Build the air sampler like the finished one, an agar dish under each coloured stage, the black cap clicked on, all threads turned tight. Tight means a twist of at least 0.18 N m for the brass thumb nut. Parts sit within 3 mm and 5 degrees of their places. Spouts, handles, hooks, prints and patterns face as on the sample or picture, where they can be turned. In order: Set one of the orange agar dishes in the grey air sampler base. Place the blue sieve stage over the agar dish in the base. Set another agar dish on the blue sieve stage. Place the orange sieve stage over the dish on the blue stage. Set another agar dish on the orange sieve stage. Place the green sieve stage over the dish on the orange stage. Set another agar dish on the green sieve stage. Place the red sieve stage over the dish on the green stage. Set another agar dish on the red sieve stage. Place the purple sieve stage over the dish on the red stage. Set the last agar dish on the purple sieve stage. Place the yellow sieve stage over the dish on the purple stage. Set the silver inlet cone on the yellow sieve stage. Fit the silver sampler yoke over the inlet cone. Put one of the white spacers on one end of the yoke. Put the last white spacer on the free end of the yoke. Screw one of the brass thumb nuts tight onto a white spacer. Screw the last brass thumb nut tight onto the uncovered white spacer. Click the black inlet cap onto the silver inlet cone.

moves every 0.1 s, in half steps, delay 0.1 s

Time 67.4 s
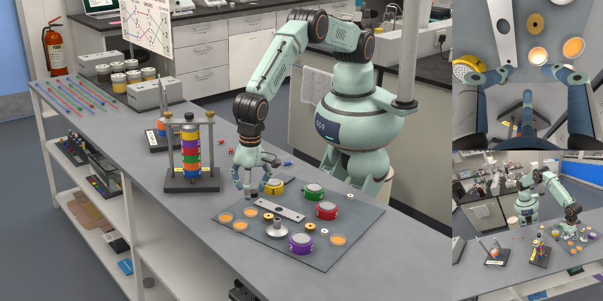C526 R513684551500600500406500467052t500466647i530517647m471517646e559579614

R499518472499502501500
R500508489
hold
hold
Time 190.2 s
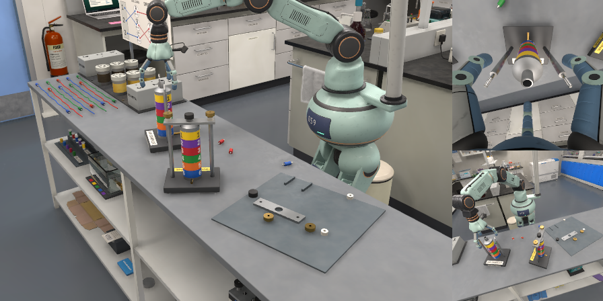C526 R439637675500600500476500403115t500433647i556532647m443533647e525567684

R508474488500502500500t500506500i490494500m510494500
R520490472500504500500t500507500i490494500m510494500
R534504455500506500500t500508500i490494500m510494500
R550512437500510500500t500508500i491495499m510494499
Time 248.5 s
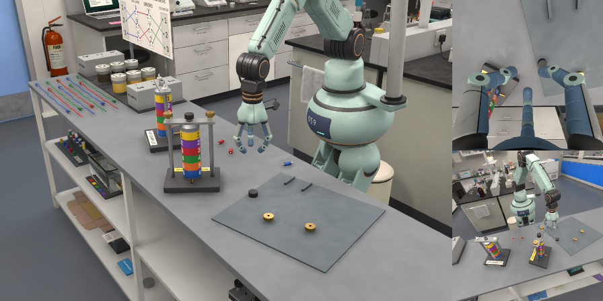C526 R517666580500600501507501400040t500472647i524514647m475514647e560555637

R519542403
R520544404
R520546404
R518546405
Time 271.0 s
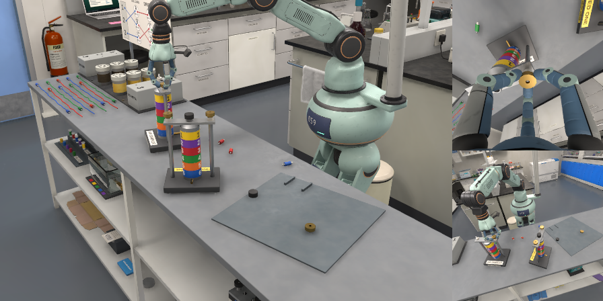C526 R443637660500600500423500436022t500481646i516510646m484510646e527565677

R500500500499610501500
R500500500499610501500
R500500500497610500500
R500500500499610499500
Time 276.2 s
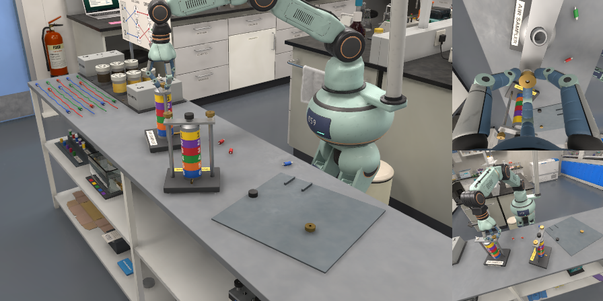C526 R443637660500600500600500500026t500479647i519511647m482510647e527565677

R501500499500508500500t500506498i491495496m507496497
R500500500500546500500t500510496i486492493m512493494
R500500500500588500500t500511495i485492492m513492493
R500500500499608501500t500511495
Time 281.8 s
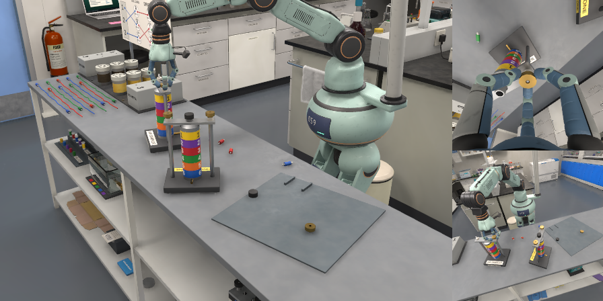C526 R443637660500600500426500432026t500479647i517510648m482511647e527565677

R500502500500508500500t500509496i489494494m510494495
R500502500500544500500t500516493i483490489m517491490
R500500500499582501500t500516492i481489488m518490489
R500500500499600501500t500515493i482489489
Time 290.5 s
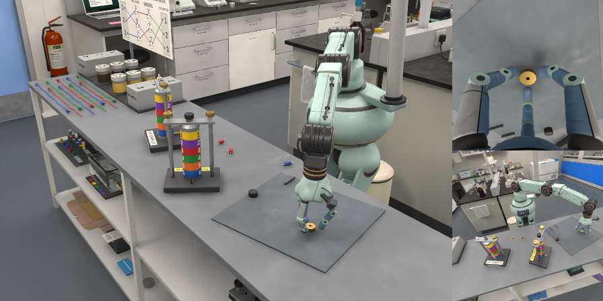C526 R553694524500600500401500516035t500475647i522513647m478513647e578614605

Rt500506500i495497500m505497500
R500500500t500506500i495497500m505497500
Rt500506500i495497500m505497500
Rt500504498i495497497m504497497
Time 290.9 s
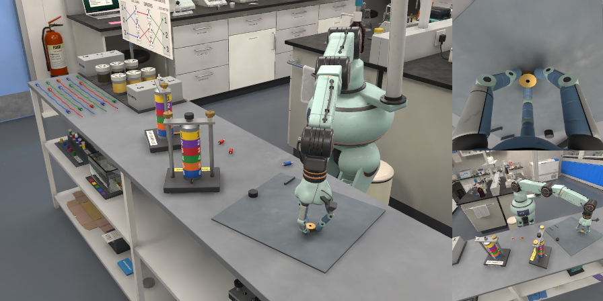C526 R553695524500600500401500516025t500481648i518510648m482511648e578614605

Rt500507495i490494494m509494494
Rt500511494i485491491m514491492
hold
Ri487492493
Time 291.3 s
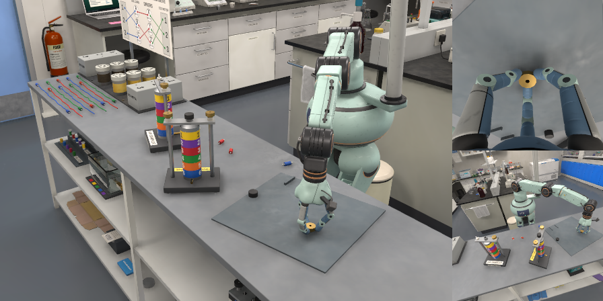C526 R553695524500600500401500516023t500481646i517510646m483510646e578614605

R499498501
R493488510499496499500
R487478523500490500500
R476466543500482500500
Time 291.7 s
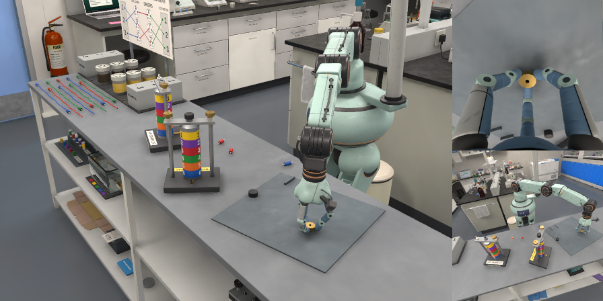C526 R552694526500600500401500513023t500481646i517510646m483510646e577605606

R468460561501472499500
R463452572501468499500
R459452579500466500500
R459454582501464501500
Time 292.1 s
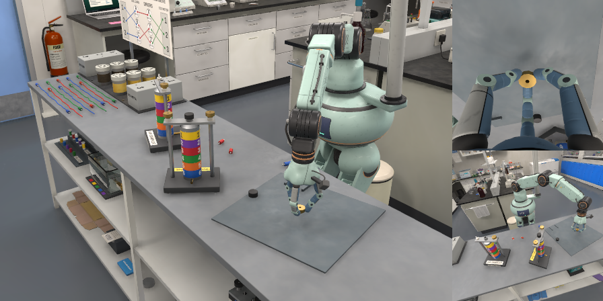C526 R545685539500600499400500492023t500481646i517510646m483510646e571580614

R459456582503464500500
R458458581503464500500
R458460581503464500500
R456462580503464500500
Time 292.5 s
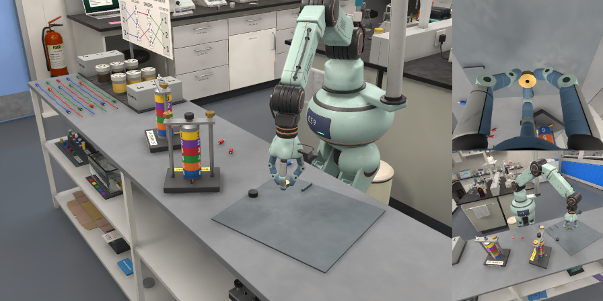C526 R536675557500600499406500465023t500481646i517510646m483510646e567564625

R456464580501464501500
R456468580500464500500
R458470581501464499500
R455470581503462500500
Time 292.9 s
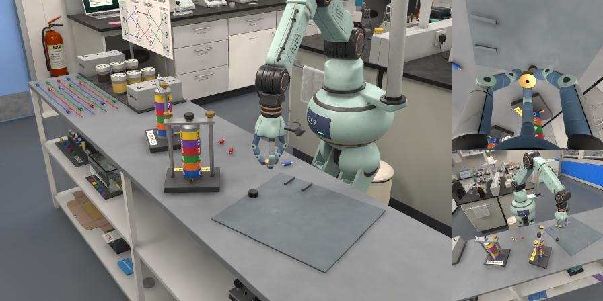C526 R526668575500600499419500441023t500481646i517510646m483510646e563553637

R456472580501464501500
R456472580501464501500
R456470577503464500500
R455468575503464500500t500512495i488491494
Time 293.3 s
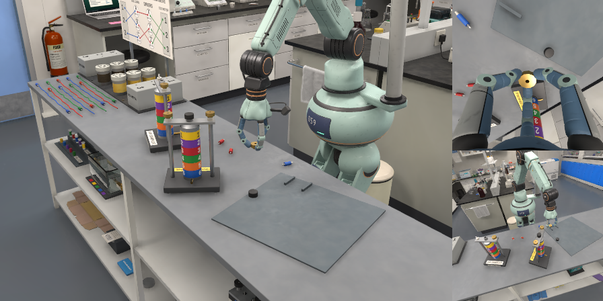C526 R518662590500600499436499423023t500481646i517510646m483510646e561547645

R455470573501464501500
R453472571501464501500
R453472568503464500500
R453472565503464500500
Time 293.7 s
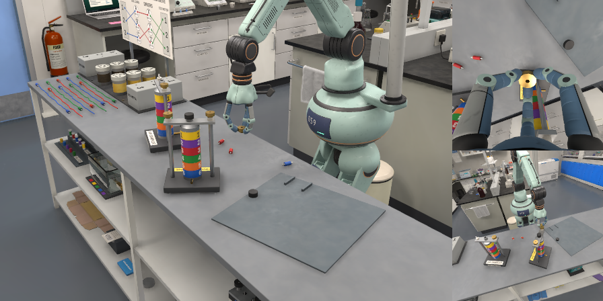C526 R507655609500600500462500407023t500481646i517509647m483510646e559541657

R452474564500464500500
R451474561500464500500
R449474561501462501500
R450474560501464501500
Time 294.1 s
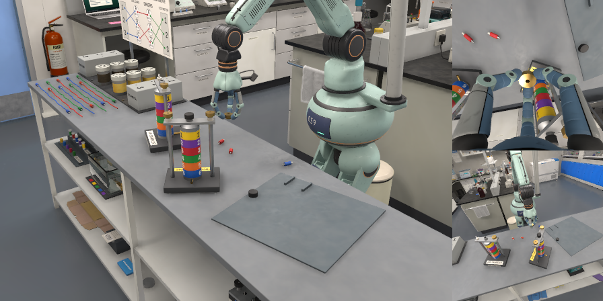C526 R496649623500600499490499401023t500481646i517509647m483510646e556539664

R450474560501464501500
R447474560501464501500
R448476559501464501500
R450476560501464501500
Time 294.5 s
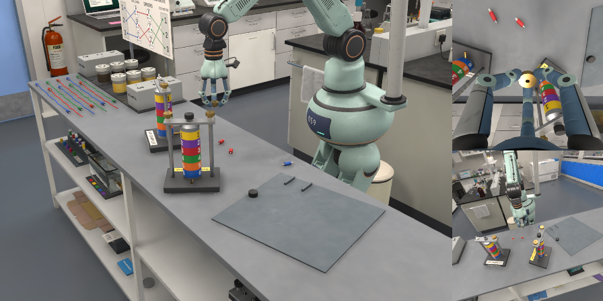C526 R485643636500600499517499401023t500481646i517509647m483510646e553539670

R449474561503464500500
R449474561501464499500
R449474561500464500500i487492493m511491494
R449474561501464501500
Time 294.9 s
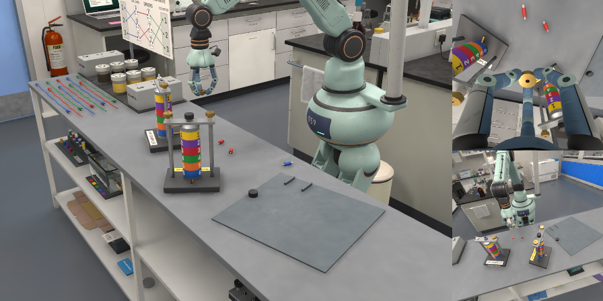C526 R474638649501600500544499410023t500481646i517509647m483510646e548541675

R449474561501464501500
R449476561501464501500
R446478562501464501500
R444482560500464500500
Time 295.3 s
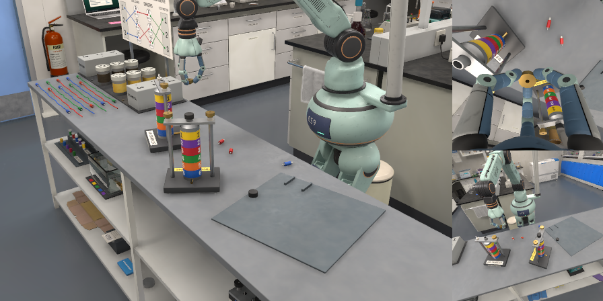C526 R462632663500600500566500425023t500481647i517509646m483510646e543545680

R444486560500464500500
R444488557501464501500
R444488557501464501500
R443490559501464501500
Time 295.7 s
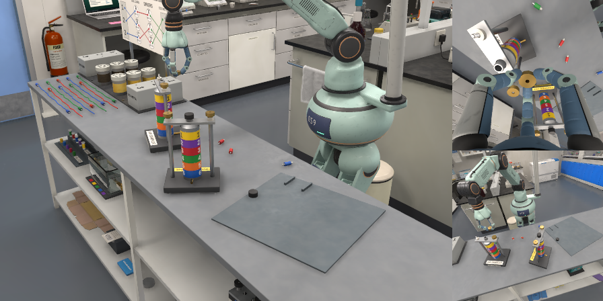C526 R450629676500600500584500446023t500481647i517509646m483510646e534554685

R444492555500464500500
R448494550500468500500
R455498543501472501500
R467500530501480501500
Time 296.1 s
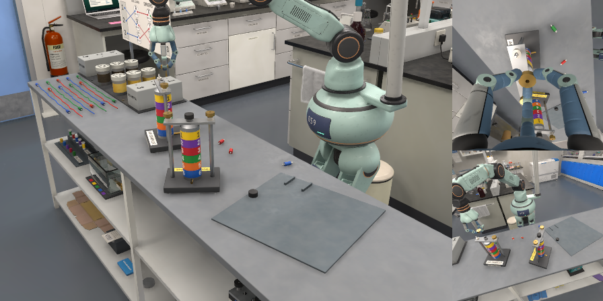C526 R439627686501600500594499467023t500481647i517509646m483510646e526564689

R480500519500488500500
R490500510500492500500
hold
R500500500
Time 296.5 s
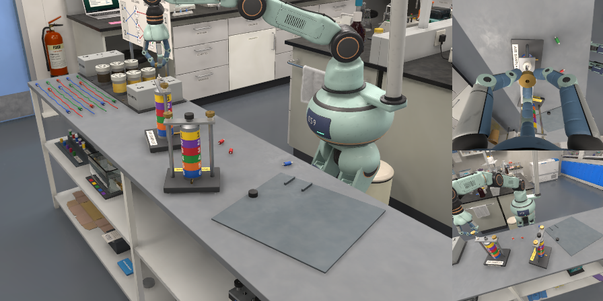C526 R434627691501600500598499479023t500481647i517509646m483510646e520575692

hold
R500502500
R500518500
R500532500
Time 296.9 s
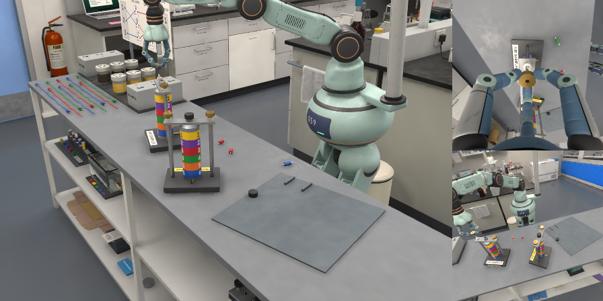C526 R434629691500600500598500478023t500481647i517509646m483510646e521574692

R499528499
R499516499i488491493
R500510500
R500508500
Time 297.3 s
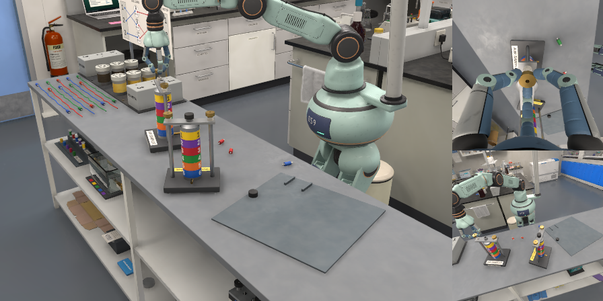C526 R434633691501600500598500478023t500481647i517509646m483510646e521574692

hold
R500502500
hold
hold
R500504500
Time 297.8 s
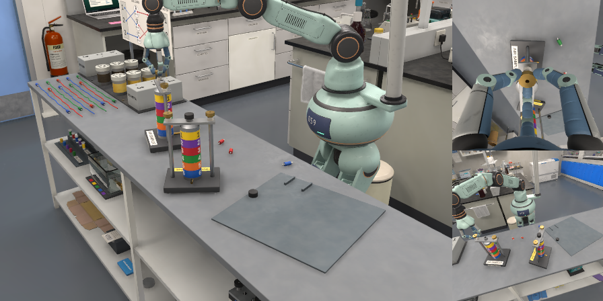C526 R434634691500600500598500478023t500481647i517509646m483510646e521574692

R501508499
R501508499
R500504500
hold
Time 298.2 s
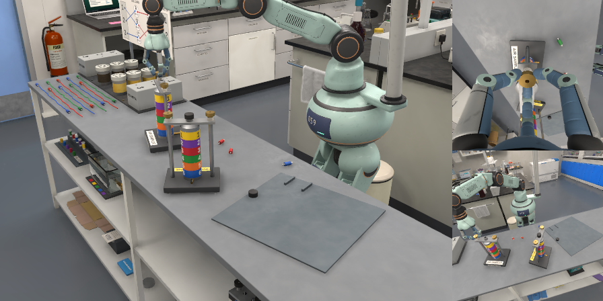C526 R434636691500600500598500478023t500481647i517509646m483510646e521574692

R500502500
hold
hold
R500500500499546501500t500516492i484489491m516490491
R500500500499594501500t500517492m517489491
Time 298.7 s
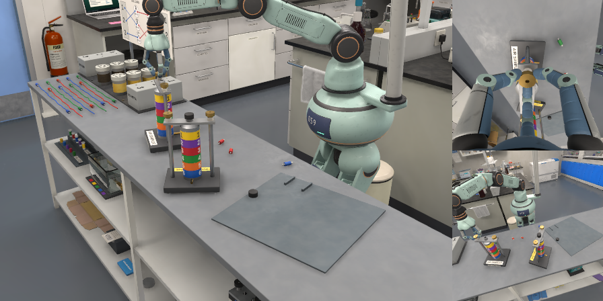C526 R434636691500600500594500466023t500481647i517509646m483510646e521573692

R501500501500610500500i483488490
R501500501500608500500
R500500500500610500500
R501498501499612499500
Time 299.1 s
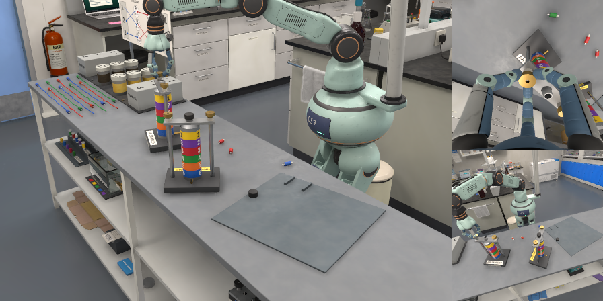C526 R434636691500600500538500407022t500481646i517509646m483510646e521573691

R501500501497612500500
R501500501499610501500
R501498501500610500500m516487490
R500500500500608500500
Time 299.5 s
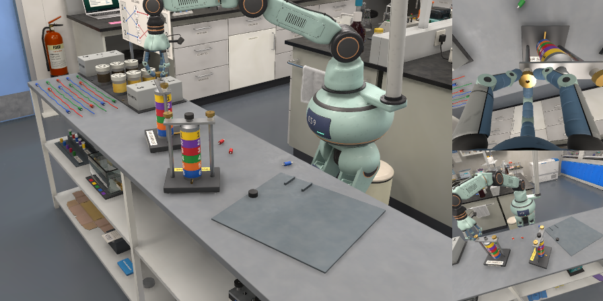C526 R434636691500600500457500410022t500482646i517509646m483510646e521573692

R500500500500610500500
R501500501499610499500
R501500501497612500500
R501500501499612501500
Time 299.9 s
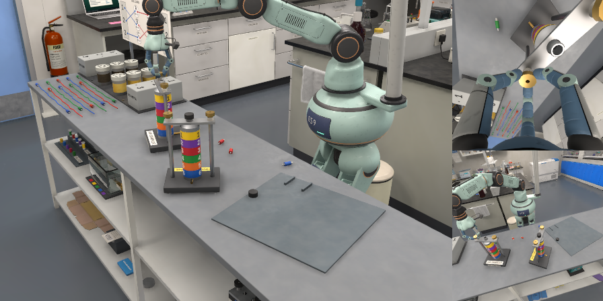C526 R434636691500600500404500472022t500482646i517509646m483510646e521573692

R501500501500610500500
R501500501500612500500
R501500501500610500500
R501500501500610500500
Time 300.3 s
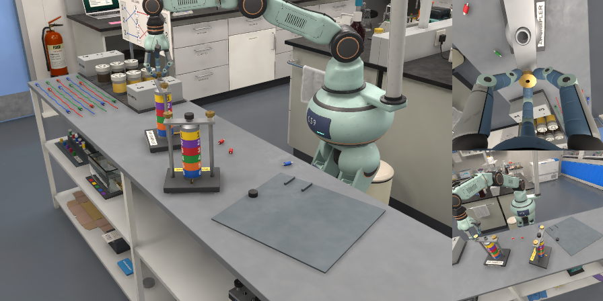C526 R434636691500600500415500553022t500482646i517509646m484510646e521573692

R501500501499610501500
R501500501499610501500
R501500501500610500500t500516492i482489490m515486491
R501500501499610499500
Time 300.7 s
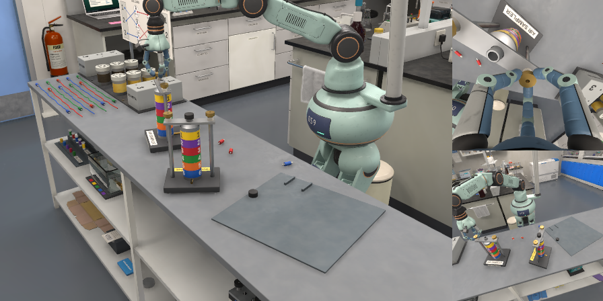C526 R434636691500600500482500598022t500481646i518509646m484510646e521573692

R500500500500610500500
R501500501500612500500
R503500500500612500500
R500500500499610501500t500513494i487492493m512490493
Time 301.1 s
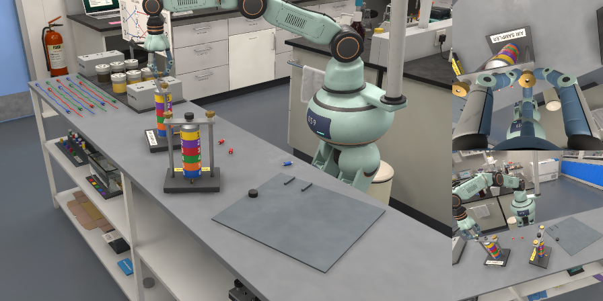C526 R434636691500600500561500579022t500481647i517509646m484509646e521574692

R500500500499608501500t500505498i495497498m504497498
R500500500500604500500t500499500i501501500m499501500
R500500500500564500500t500497500i503502500m497502500
R500500500500522500500t500496500i504503500m496502500
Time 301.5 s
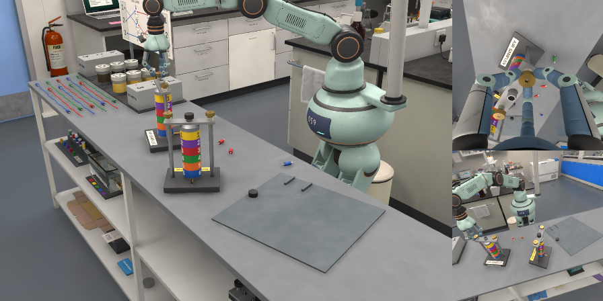C526 R434636691500600500597500523027t500479647i519510647m482511647e521573692

Rt500494500i505504500m494503500
Rm496502500
Ri502502500
R500500500500472500500
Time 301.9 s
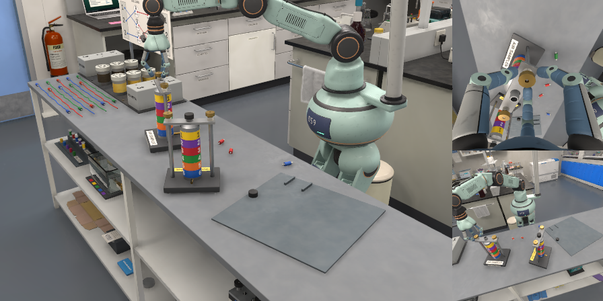C526 R434636691500600500598500522038t500473647i523513647m477513647e521573692

R500500500500426500500
R500500500500396500500
R500500500501390499500
R500500500503390500500
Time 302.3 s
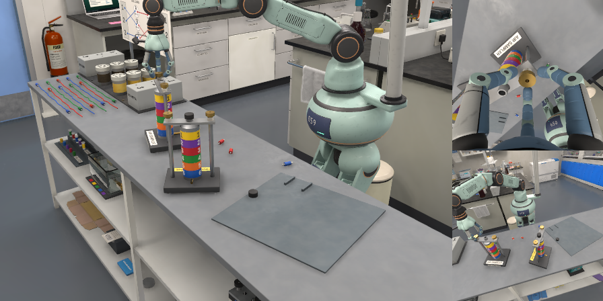C526 R434636691500600500563500578038t500473647i523513647m477514647e521574692

R500502500500388500500
R500500500500390500500
R500500500500390500500
R500500500500388500500
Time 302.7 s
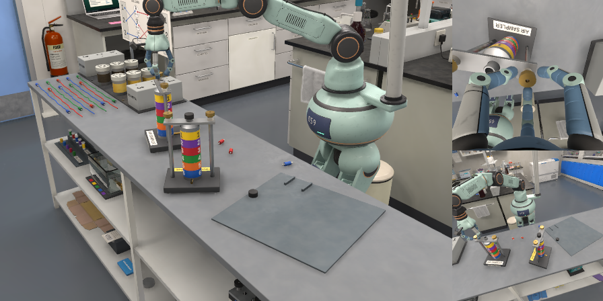C526 R434636691500600500485500599038t500473647i523513647m477514647e521573692

R500500500500388500500
R500500500501390499500
R500500500501390499500
R499502499500388500500
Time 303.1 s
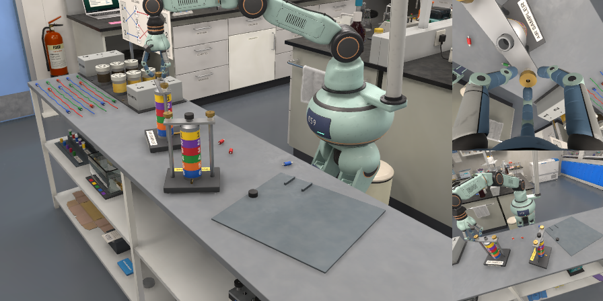C526 R434636691500600500416500555038t500473647i523513647m477514647e521574692

R500502500500388500500
R500500500500388500500
R500500500500390500500
R500500500503390500500
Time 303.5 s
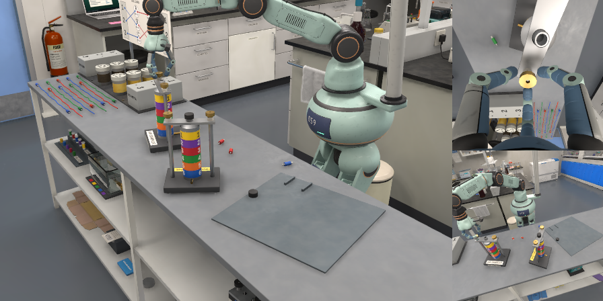C526 R434636691500600499404500474038t500473647i523513647m477514647e521574692

R500500500503390500500
R500500500500390500500
R500500500500390500500
R500500500501390499500
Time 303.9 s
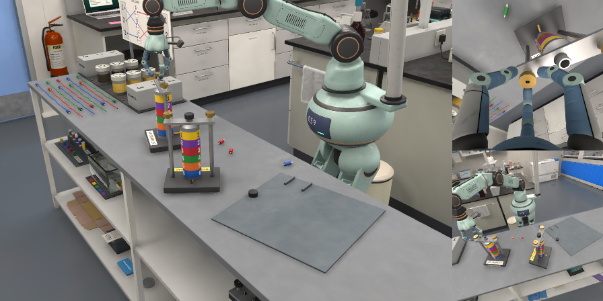C526 R434636691500600500455500411038t500473647i523513647m477514647e521573692

R500500500501392499500
R500502500500390500500
R500502500500390500500
R500500500501390501500
